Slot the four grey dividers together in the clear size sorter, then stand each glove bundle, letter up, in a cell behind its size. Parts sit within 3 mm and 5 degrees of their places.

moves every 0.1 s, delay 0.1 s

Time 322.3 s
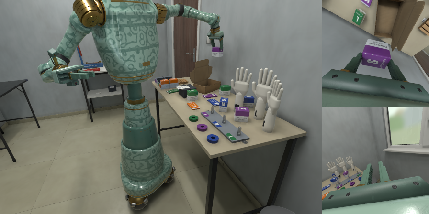C526 R440538402593500464464500407019e359535492 L610547613526595517445500584072e538473634

B501490583
B501491581
B500491579
B500491576
B500492573
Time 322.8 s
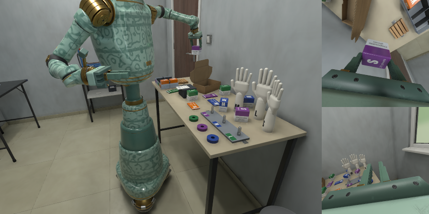C526 R475538400600500493493500400019e372535462 L574547653520595524423500563072e499473652

B501493567
B501493561
B500493554
B500494547
B500496538
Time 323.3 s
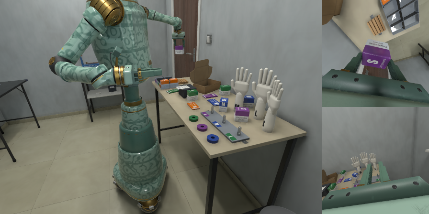C526 R502538406599500517517500401019e388535442 L540547675514595528410500544072e466473656

B500497529
B500498520
B500499511
hold
hold
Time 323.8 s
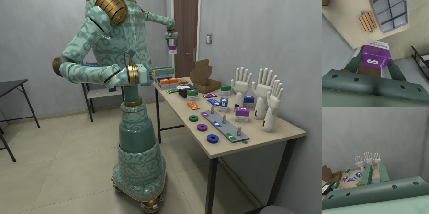C526 R511538410597500525525500403019e396535435 L527547681511595529407500536072e452473656

hold
hold
L496511501500496500500
L492524502500491500500
L488535504500486500500
L485542504500483500500
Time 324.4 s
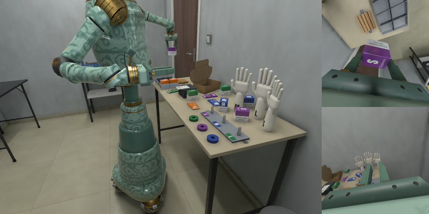C526 R510538410597500524524500403019e396535435 L525552681510595529405500530072e453473656

L484545504500482500500
L484545504500482500500
L484546504500482500500
L484546504500482500500
L484547504500482500500
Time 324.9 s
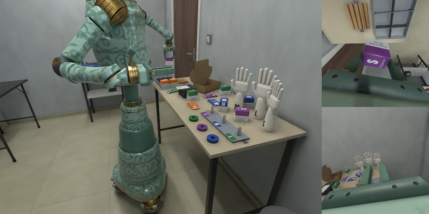C526 R511538410597500524524500403019e396535435 L517576684500595531400500498072e462478657

L485546503500483500500
L489539502500488500500
L494529501500493500500
L498515500
L499505500
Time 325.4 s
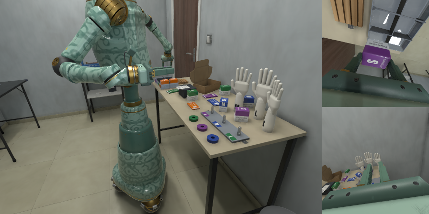C526 R511538410597500525525500403019e396535435 L511597685492595530404500474072e473488655

L500500500500500500500
hold
hold
hold
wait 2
L501499493500501500500
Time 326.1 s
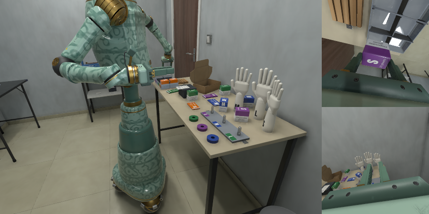C526 R511538410597500524524500403019e396535435 L510600685491595529404500472072e473489655

L503502488500502500500
L502520490
L501538496
L500538499
L500526500e516518492
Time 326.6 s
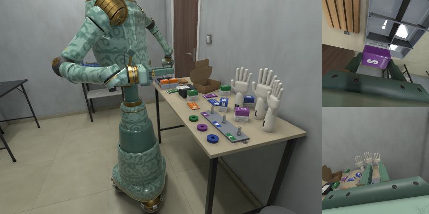C526 R510538410597500524524500403019e396535435 L511608682492595530403500474072e478495654

L499515500
L500507500
L499503499
hold
L500500500
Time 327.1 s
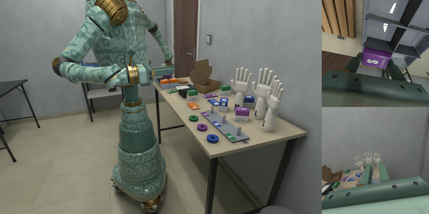C526 R511538410597500524524500403019e396535435 L511616682492595530403500474072e482501651

hold
hold
L500500501
L500499502
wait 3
L500500500500500500503
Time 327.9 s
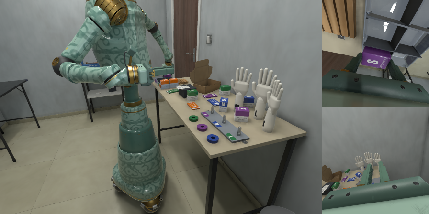C526 R511538410597500524524500403019e396535435 L511616682492595530403500474072e482501651

hold
L500493500
L500480500
L502474493500505500500
L507477479499514499500
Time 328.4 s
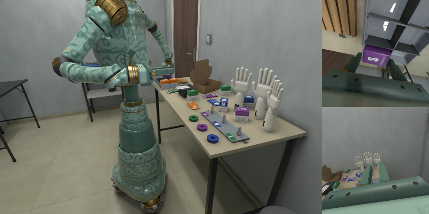C526 R511538410597500524524500403019e396535435 L511613682492595530403500474075e481498652

L513485466497524499500
L517492458497530500500
L518497453497533501500
L519499451497534501500
L518500451496534501503
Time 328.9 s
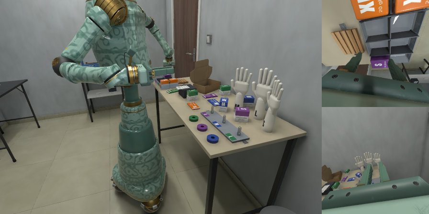C526 R511538410597500524524500403019e396535435 L518605664505596526402500517075e476492654

L517500451496534501500
L517500451497534501500
L517500451497534502500
L517500451498534503500
L516499451498534503500e518508493
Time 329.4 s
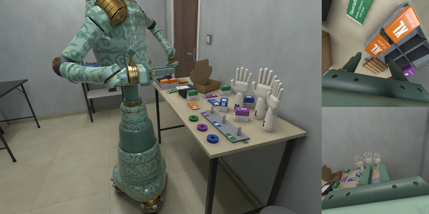C526 R511538410597500524524500403019e396535435 L527606638515598514431500573078e480495653

L515499451498534503503e522508491
L516500451498534503500
L515500451499534503500
L515499451500534503500
L515499452500534503500
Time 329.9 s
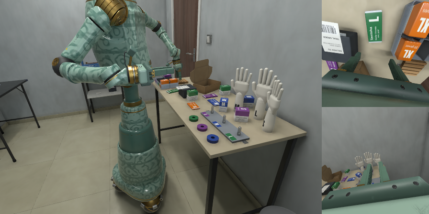C526 R511538410597500524524500403019e396535435 L536606612514599501488500599081e492500648

L515500452500534503500
L515500452501534503500
L514500453502534503500
L514499453502534503503e533506468
L515499453502534503500e533505464
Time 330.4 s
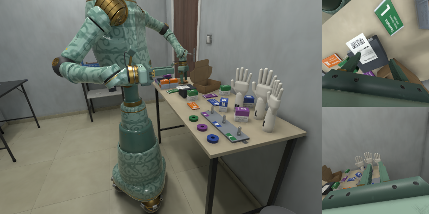C526 R511538410597500524524500403019e396535435 L544606586507600496550500587081e508506635

L515500453502534502500e531506461
L515501454503534502500
L513502459503531501500
L511505467502524501500
L506506479501515500500
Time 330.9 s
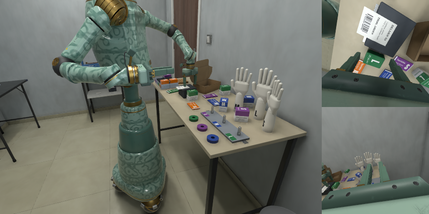C526 R511538410597500524524500403019e396535435 L552606563501600498589500546084e523510614

L502503492500507500500
L501501499
hold
hold
hold
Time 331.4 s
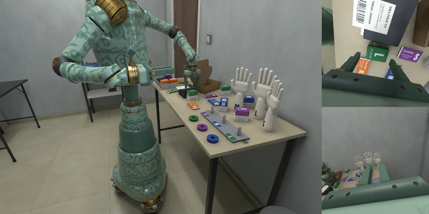C526 R511538410597500524524500403019e396535435 L554608556500600500596500528084e526512608

L503503502500498500500
L505508503
L504516502
L501521500500499499500
L500519500
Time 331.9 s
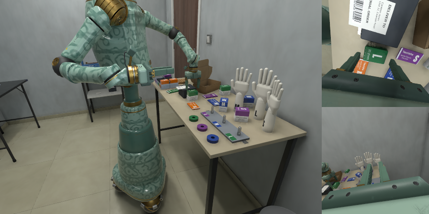C526 R511538410597500524524500403019e396535435 L556612557500600500595501530084e525514607

L500514500
L500508501500500500500
hold
hold
hold
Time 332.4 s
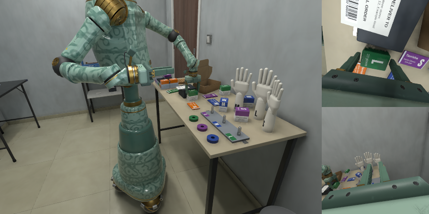C526 R511538410597500524524500403019e396535435 L556618557500600500595500531084e524518604

hold
L500499500500500500486
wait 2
L500500500
L500499500
L500494500
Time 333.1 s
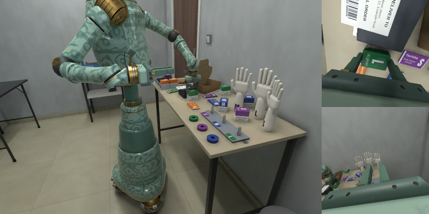C526 R511538410597500524524500403019e396535435 L556618557500600500595500531072e524518604

L500486500
L500473500
L499461501
L499448502e505468519
L498439503e504462521
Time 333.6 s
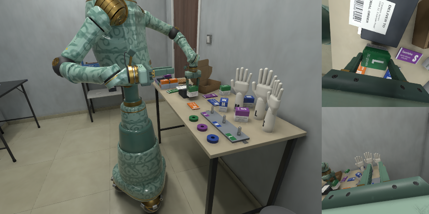C526 R511538410597500524524500403019e396535435 L556607557500600500595500531072e525512609

L498434505e502460521
L497434508e498461521
L495435512e493463523
L493438518e488465525
L488450531501501501500e479472532
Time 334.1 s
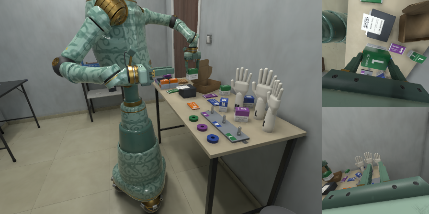C526 R511538410597500525525500403019e396535435 L554574560501600499595499531072e525491621

L483464544e469479538
L479481554500501500500
L477493560
L476500563500501501500
L476501563
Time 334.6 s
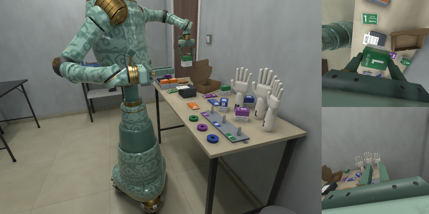C526 R511538410597500525525500403019e396535435 L547558580501600499596499530072e506483642

L477500562
L477500562501501500500
L476500563
L476500563
L477500562e449502504
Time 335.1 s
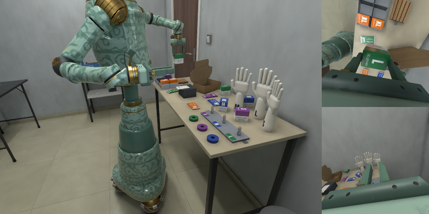C526 R511538410597500525525500403019e396535435 L534558613501600499596500528072e474484655

L478504561501501500500e454504501
L480518554e468505499
L483534545e484505498
L488550532500500501500
L494559520
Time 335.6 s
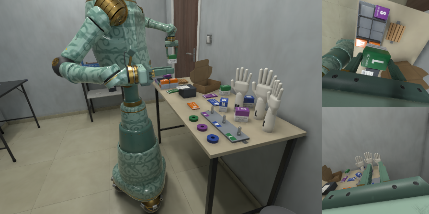C526 R510538410597500525525500403019e396535435 L521565646501600499596500527072e454485656

L497561511
L499557506
L499547502
L500534500
L500518499
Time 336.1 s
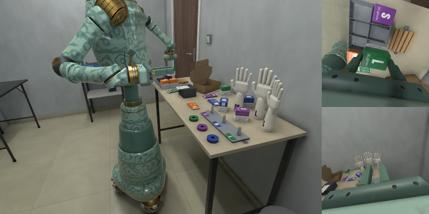C526 R511538410597500524524500403019e396535435 L519593653500600499596500527072e470487656

L500506499
hold
hold
hold
hold
hold
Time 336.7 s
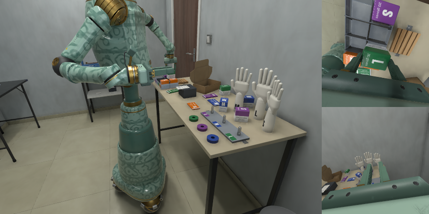C526 R511538410597500524524500403019e396535435 L519600653500600500596500527072e475488655

L500506500
L500514501
L500524501e519511494
L500531500e521517492
L500529499e517519492
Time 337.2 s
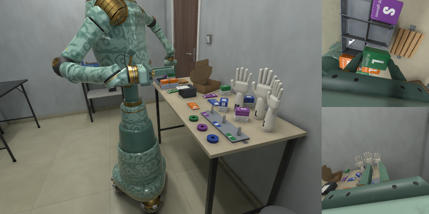C526 R511538410597500524524500403019e396535435 L519608653500600500596500527072e480490654

L500522499e510517494
L500514500
L500508500
L500503500
hold
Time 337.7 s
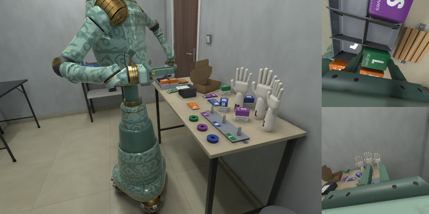C526 R511538410597500524524500403019e396535435 L520617653500600500596500526072e486498651

hold
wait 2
L500500500500500500503
hold
L500493500
L500480500
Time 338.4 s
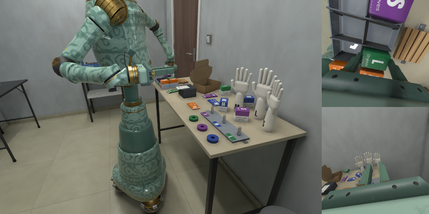C526 R511538410597500524524500403019e396535435 L519617653500600500596500527075e486498651

L495472496500499500500
L486473487500497500500
L476479476499494500500
L467486467498491499500
L461491463498490500506
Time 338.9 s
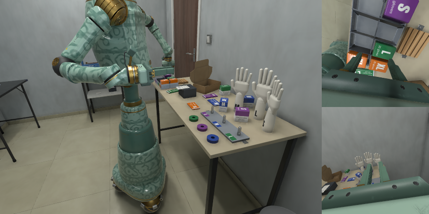C526 R511538410597500524524500403019e396535435 L512605646501600499594500533075e475489655

L460494462498490500500
L461495462499490500503
L462496462499490499500
L467499467498491499500
L475503475498493500500
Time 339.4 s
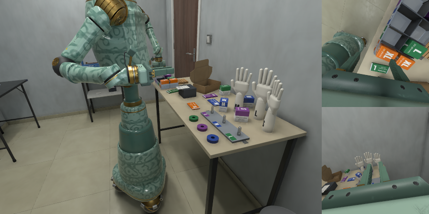C526 R511538410597500524524500403019e396535435 L493602628502600498588499548084e466485657

L485505485499496500500
L494503493
hold
hold
hold
B501500498
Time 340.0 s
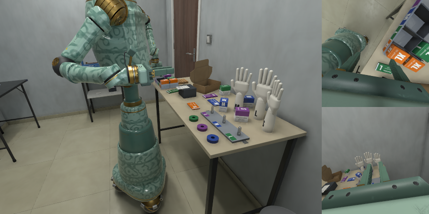C526 R511538410597500524524500403019e396535435 L486603620503600496585500553084e467487656

B502499492
B505498482
B507497472
B510496463
B512495454
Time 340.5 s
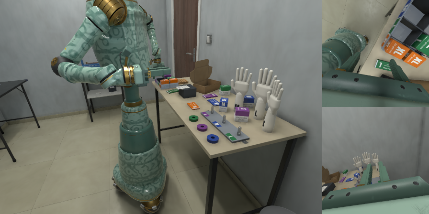C526 R507538406598500520520500402019e393535436 L492603617503600496587500549084e475487654

B514494446
B516493440
B518492434
B519492428
B520491423
